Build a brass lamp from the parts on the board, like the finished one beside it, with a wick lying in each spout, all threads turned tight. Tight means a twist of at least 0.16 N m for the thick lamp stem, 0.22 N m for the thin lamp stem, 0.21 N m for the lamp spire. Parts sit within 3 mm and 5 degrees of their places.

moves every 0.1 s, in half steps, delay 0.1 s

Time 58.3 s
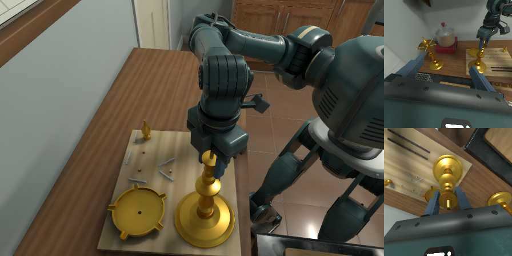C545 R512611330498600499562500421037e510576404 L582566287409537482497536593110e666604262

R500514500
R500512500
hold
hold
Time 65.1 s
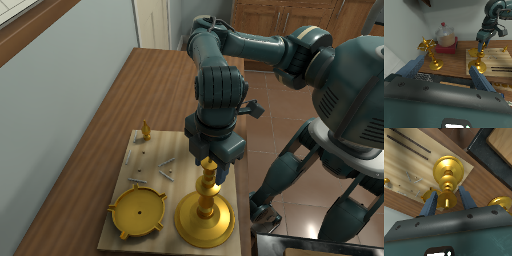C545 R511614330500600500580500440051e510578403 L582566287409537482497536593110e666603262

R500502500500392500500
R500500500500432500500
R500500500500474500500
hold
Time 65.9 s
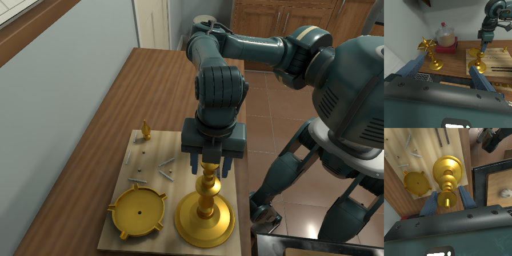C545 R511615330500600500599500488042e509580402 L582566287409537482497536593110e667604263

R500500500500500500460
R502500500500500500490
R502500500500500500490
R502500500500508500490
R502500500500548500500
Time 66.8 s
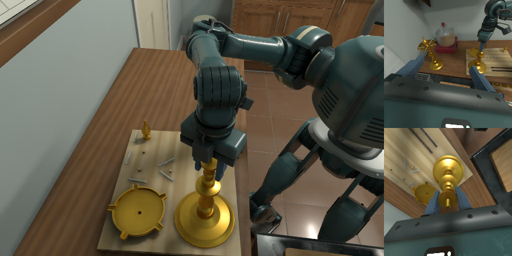C545 R511615330500600500571500430037e510577403 L582566287409537482497536593110e667603263

R500500502500616502500
R500500502500618502500
R500500502502618502500e506482502
R500500502502616502500
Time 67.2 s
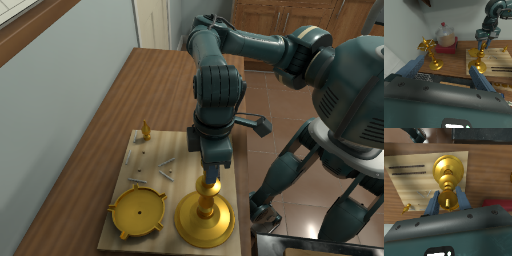C545 R511615331500600499492499400037e510575404 L582566287409537482497536593110e667603262

R500500502502618502500
R500500502500618502500
R500500502500618502500e506484504
R500500500500618502500
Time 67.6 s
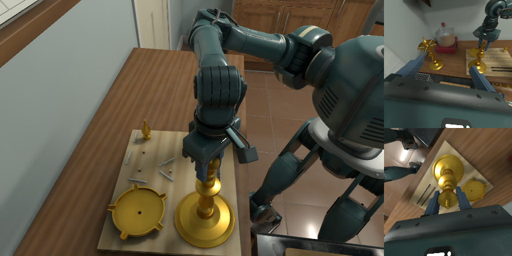C545 R511615331500600500419500441037e511572405 L582566287409537482497536593110e667604263

R500500500500618502500
R500500500500618504500e510478504
R500500500500618504500
R500500500500616504500
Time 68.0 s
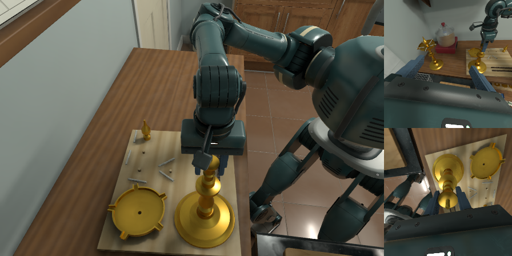C545 R511615331501600500403501523037e513568405 L582566287409537482497536593110e666604262

R500500500500618504500
R500500500502618504500
R498500500502618502500e514476498
R498500500502618502500
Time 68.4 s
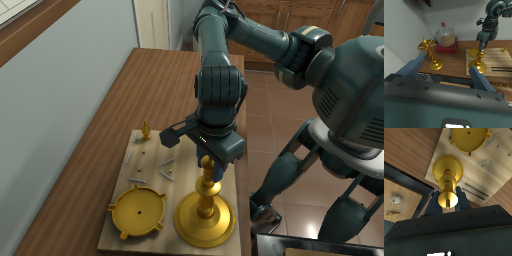C545 R512615331500600499455501589037e515564406 L582566287409537482497536593110e666604262

R498500500502618502500
R498500500502618502500
R498500500502616502500
R498500500502618502500e520474496
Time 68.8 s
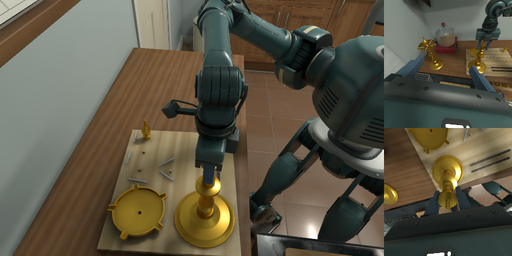C545 R512615330500600499539500592037e518560405 L582566287409537482497536593110e667604263

R498500500500618502500
R498500502500618502500
R498500502500610502500
R498498502500570502500
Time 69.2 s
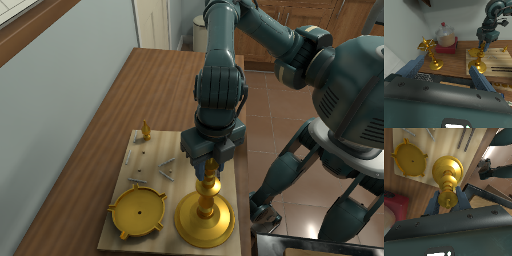C545 R512615330500600500595500531037e522555404 L582566287409537482497536593110e667603263

R498498502500526502500
hold
hold
R498498502500500502514
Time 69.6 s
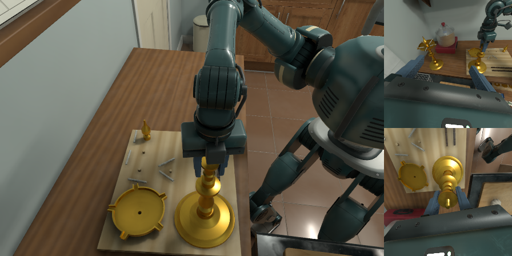C545 R511615330501600500599499510037e522555404 L582566286409537482497536593110e667603263

hold
hold
hold
R500500498500490500500
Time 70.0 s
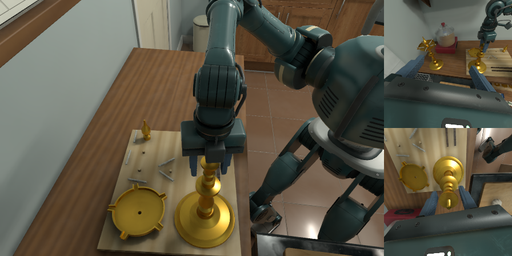C545 R511615331500600500600500510051e522554404 L582566287409537482497536593110e667603263

R500500498500450500500
R500502500500408498500
R500502500500388498500
R500500500500384498500
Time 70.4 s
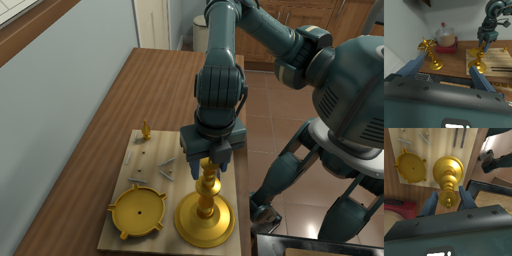C545 R511615330500600500585500553051e519558405 L582566287409537482497536593110e667603263

R502500500500384498500e488518502
R500500500500382498500
R500500500500382500500
R500500500500382500500
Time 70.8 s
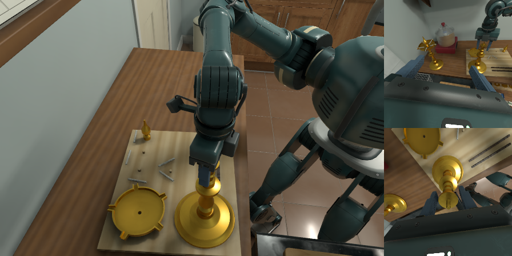C545 R511615330500600500516500599051e516562405 L582566287409537482497536593110e666604262

R500500500500384498500
R500500500500382498500
R500500500500382498500e492514500
R500502500500384498500
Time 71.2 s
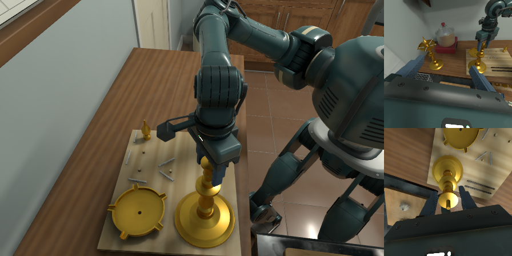C545 R511615330500600500434500576051e514567405 L582566287409537482497536593110e666604262

R500500500500384500500
R500500500500384500500
R500500500500384498500
R500502500502384498500
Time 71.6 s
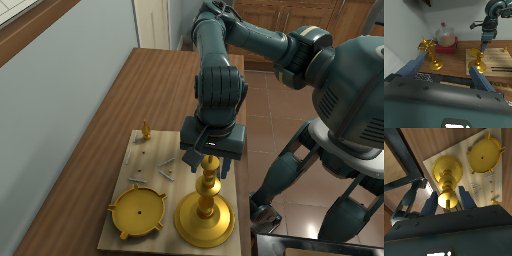C545 R511615330500600500400500500051e512571405 L582566287409537482497536593110e666604262

R500500500500382498500
R502500500500384498500e496510500
R500500502500382498500
R500500500500382500500
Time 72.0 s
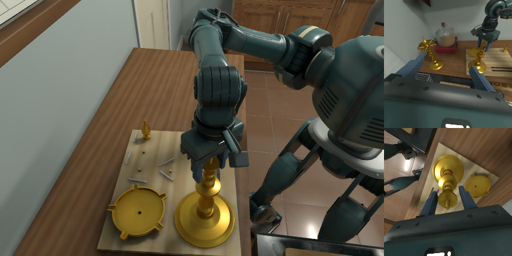C545 R511615331500600500435500424051e511574404 L582566287409537482497536593110e666604262

R500500500500382498500
R500500500500384498500
R500500500500382498500
R500500500500384500500e498506498
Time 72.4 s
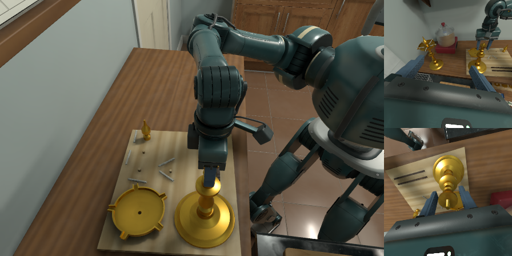C545 R511615331500600500515500401051e510577404 L582566287409537482497536593110e666604262

R500500500500382500500
R500500500500382500500
R500502500502382498500
R500502500502392498500
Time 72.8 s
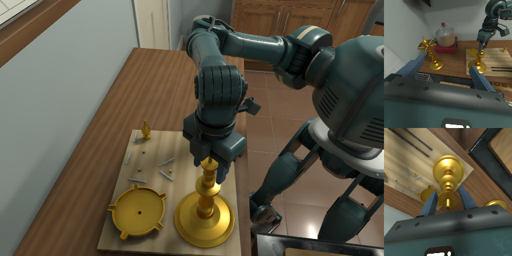C545 R511615331500600500585500448051e509579403 L582566287409537482497536593110e667603262

R500500500500432500500
R500498500500474500500
hold
hold
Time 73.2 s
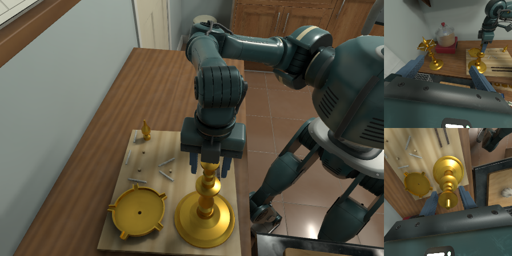C545 R511615331500600500599500487051e509580403 L582566287409537482497536593110e667603263

R500500500500500500460
R500500500500500500460
R500500500500500500460
R500500500500500500460
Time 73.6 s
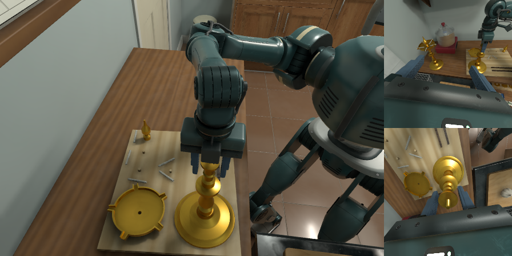C545 R511615331500600500599500487038e509580403 L582566287409537482497536593110e667603262

R500500500500500500490
R500500500500500500490
R500500500500508500490
R500502500500548500500
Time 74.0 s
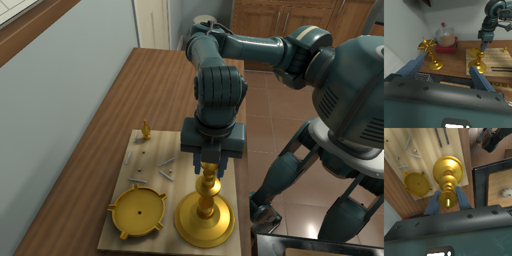C545 R511615331500600500599500485037e509580403 L582566287409537482497536593110e667603262

R500502500500592502500e504484504
R500502500500612502500
R500502500500616502500
R500502500500618502500
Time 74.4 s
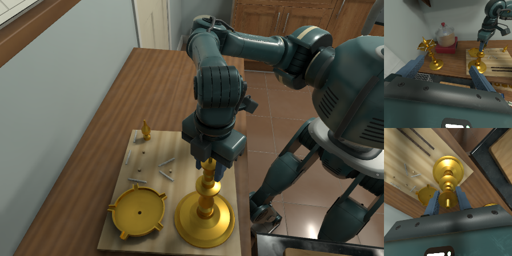C545 R511615331501600500563499422037e510578403 L582566287409537482497536593110e666604262

R500502500500618504500
R500502500502618502500
R500502502502616502500
R500502500502618502500e506482502
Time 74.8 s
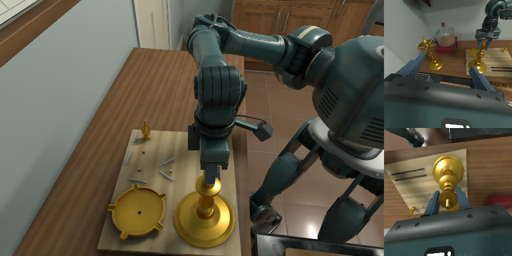C545 R511615331500600499481499402037e510576404 L582566287409537482497536593110e666604262

R500500500502616502500
R500500500500618502500
R500500500500618502500
R500500500500618502500e508482502
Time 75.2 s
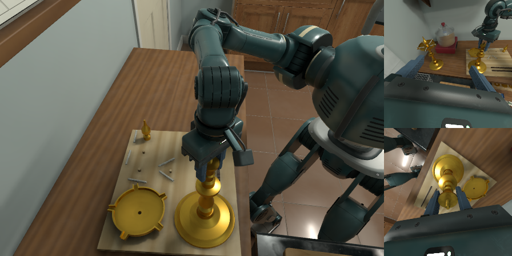C545 R511615331500600500413500451037e511572404 L582566287409537482497536593110e667603263

R500500500500616502500
R500500500500618502500
R500500500500618504500
R498500500500616504500e510478504
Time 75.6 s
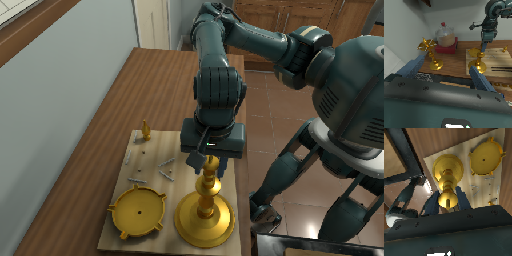C545 R511615331501600500406501534037e513569405 L582566287409537482497536593110e667603263

R498500500500616504500
R498500500500616504500
R498500500500618504500
R498500502502616504500
